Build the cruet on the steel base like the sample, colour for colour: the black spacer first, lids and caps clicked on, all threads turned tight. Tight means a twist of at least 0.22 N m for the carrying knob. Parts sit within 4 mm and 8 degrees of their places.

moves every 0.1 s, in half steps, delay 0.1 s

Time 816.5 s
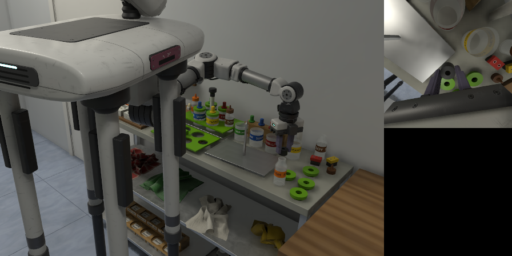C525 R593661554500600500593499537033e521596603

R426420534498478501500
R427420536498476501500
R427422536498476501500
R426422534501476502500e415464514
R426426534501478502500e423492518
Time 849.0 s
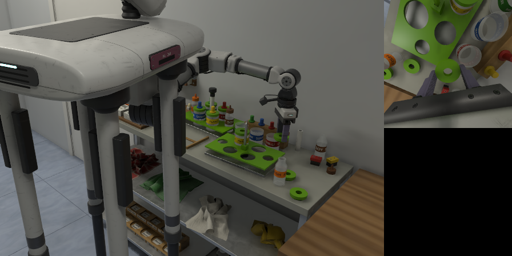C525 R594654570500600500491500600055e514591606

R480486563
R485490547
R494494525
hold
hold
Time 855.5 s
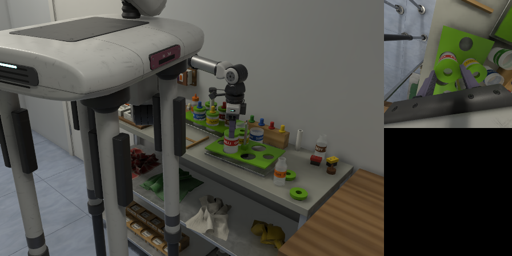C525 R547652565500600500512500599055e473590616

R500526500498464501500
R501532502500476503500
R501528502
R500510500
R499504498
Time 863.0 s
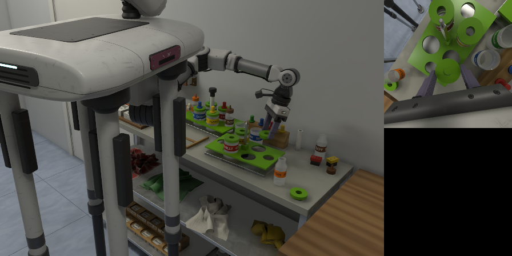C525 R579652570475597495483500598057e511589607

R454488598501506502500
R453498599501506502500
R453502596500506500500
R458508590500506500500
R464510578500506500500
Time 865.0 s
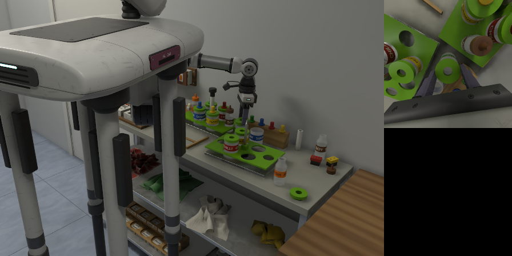C525 R561656608496600500491500600057e475593617

R492504499500500507500
R494506499499500516500
R499506498498500524500
R500506500498500527500
R500506500498500524500
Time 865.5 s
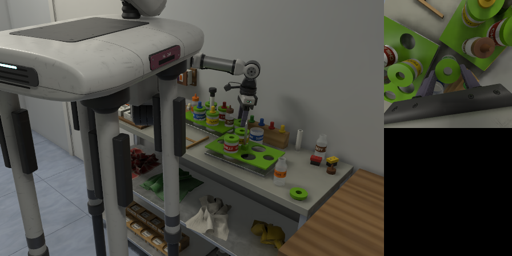C525 R560658608487599499491500600057e479593617

R498506501499500516500
R498504501499500508500
hold
hold
R500508500
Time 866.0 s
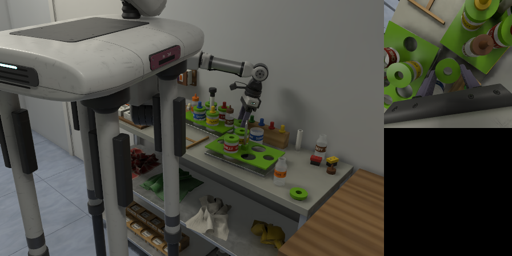C525 R560659608474597498491500600057e486593616

R500514500
R500520500
R500526500
R500530500
R500530500
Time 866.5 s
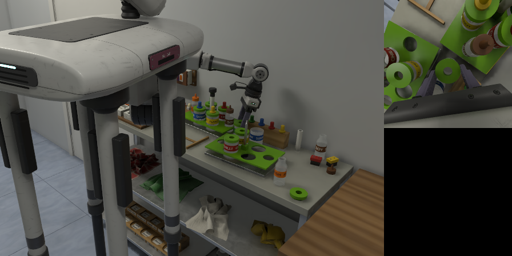C525 R560660608474597498491500600057e487593616

hold
hold
hold
R500500500
R499476498
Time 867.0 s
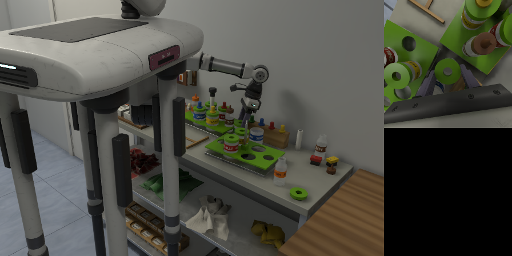C525 R560661608474597498492500600057e487594616

R499442488
R500410477
R503394468
R502392460501498502500
R501396449
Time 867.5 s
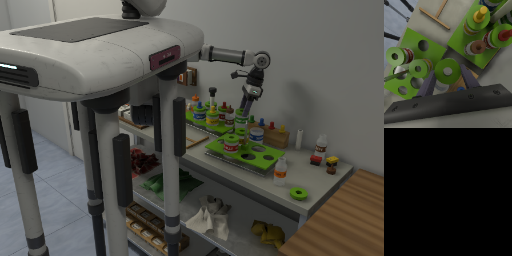C525 R560643603475597498491500600057e486586614

R503402435500496500500
R503414422
R504422414498496501500
R504430406
R504436404500496500500e531480481
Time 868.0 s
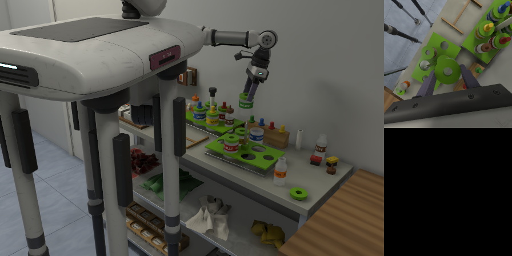C525 R561621585474597497488500599057e489573608

R503456395500496500500e540498490
R504482394e543502490
R502528410498496501500
R500568434
R501600459
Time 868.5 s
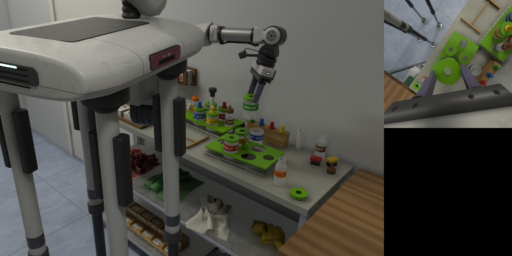C525 R562617561474597497485500599057e498570604

R503610470
R502604476
R500592480
R501572484
R500552487
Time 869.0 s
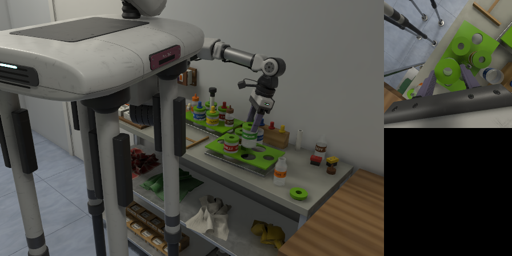C525 R562642554474597496485500599057e503579607

R501526494
R499508498500498500500
hold
hold
hold
R503512500500504500500
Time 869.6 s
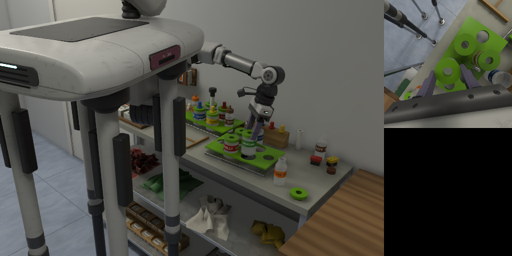C525 R562647553474597496484500599057e505582607

R506524501500510500500
R506530501500520500500
R503526500500528500500
R500520500500536500500
R500516500500538500500
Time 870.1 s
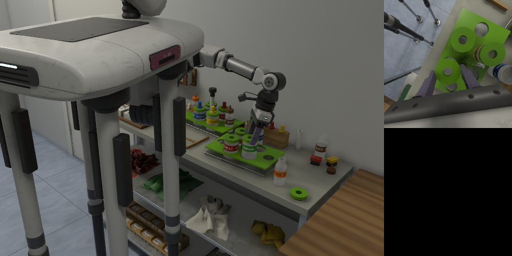C525 R563652553474596500499500600057e507585607

R500516500500538500500
R499524498499536498500
R499522498499524498500
R499516498
R500510500
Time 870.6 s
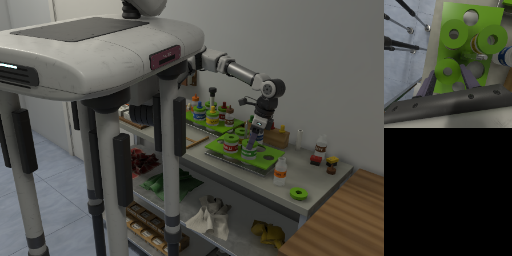C525 R563657553475597506526500596057e510588607

R501508502
hold
hold
R500502500500500500510
hold
hold
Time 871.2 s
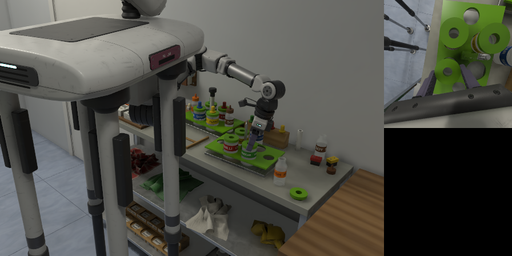C525 R563658553475597506526500597057e511589607

hold
R500498500
R502480496
R509464488500500497500
R526460465499504496500
